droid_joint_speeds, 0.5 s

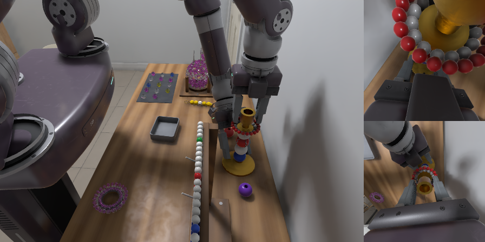R joints -23 35 23 79 0 44 120, 477 -8 172, -1 0 -100, 99 -12 -1, 43. L joints -5 47 46 70 90 40 -156, 474 8 30, 15 -66 -73, -97 -22 1, 52. Torso joints 759. Base. Camera 314 -434 501, 1 78 -62, 100 -3 -2

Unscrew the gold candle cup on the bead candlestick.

[0.01, 0.01, 0.00, -0.01, 0.01, 0.00, 0.50, 0.77, 0.00, 0.00, 0.00, 0.00, 0.00, 0.00, 0.00, 0.44, 0.000, 0.000, 0.000, 0.000]
